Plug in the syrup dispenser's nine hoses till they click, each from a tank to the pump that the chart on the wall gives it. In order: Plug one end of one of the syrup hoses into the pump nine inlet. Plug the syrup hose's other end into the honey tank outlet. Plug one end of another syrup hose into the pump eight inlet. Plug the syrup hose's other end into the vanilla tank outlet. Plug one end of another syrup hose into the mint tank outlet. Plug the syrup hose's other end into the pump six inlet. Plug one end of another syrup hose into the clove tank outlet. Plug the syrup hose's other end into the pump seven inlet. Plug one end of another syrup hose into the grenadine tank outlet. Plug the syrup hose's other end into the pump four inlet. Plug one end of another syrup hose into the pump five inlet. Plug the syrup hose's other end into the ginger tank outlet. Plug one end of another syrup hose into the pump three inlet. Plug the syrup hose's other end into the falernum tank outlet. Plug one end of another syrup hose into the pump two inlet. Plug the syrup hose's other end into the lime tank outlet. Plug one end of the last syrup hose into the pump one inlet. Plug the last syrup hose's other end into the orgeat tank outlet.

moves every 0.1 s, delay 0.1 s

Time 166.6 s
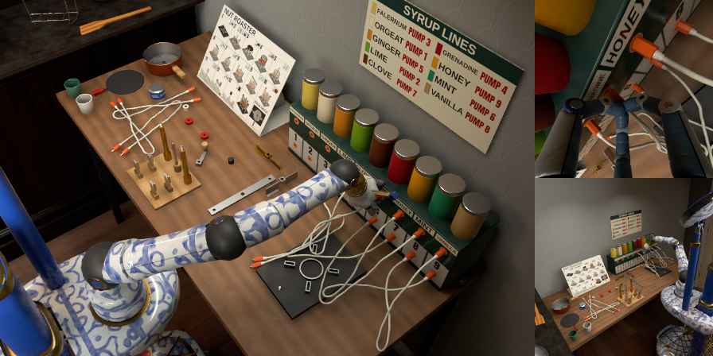C549 R575787481543583534434555449000t500494629i508503635m491502635e480736414

R505502506
R501502502
R496501498
R496501498
Rt500510493
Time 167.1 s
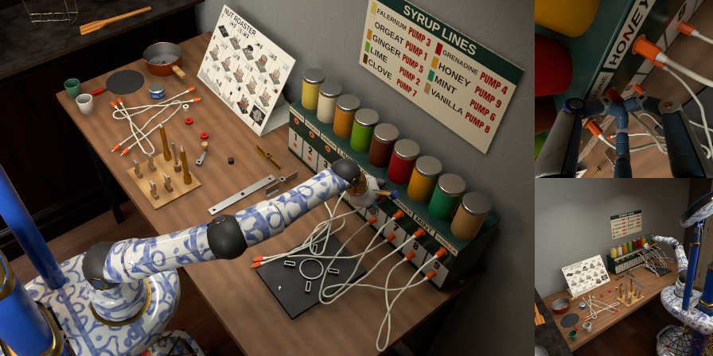C549 R575787481543583534434555449001t500493630i508502635m491502635e480735414

R498500499
hold
hold
Rt500506496i483493484m517493484
R498499498t500497500i496501493m504501493
R497499498t500491502i506507497m494507497
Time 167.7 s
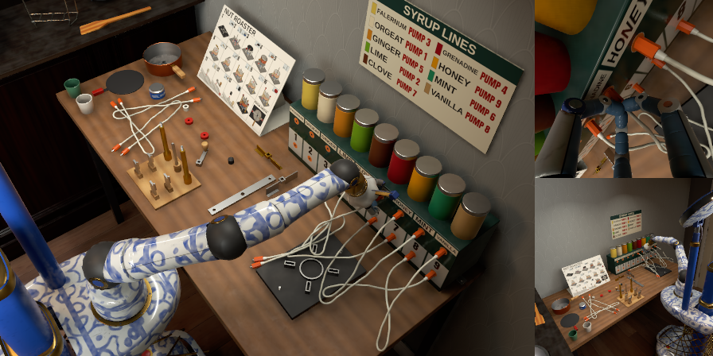C549 R574788481543583534434555449001t500492630i508502635m491501635e480735413

R497499498t500491503i508508498m493508498
R498499498i509508500m492509500
R498499498t500497501i504503501m496504501
R496492497m499501501
R494485496
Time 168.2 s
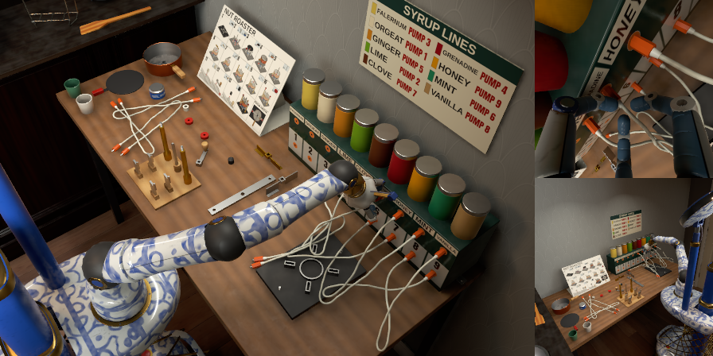C549 R573787480543583534434555449021t500483633i516510632m484510632e479734412

R492484497498496499500i499499500
R492487498495492497500
R492492502490485495500
R490496507486478493500
R489499511485475492500
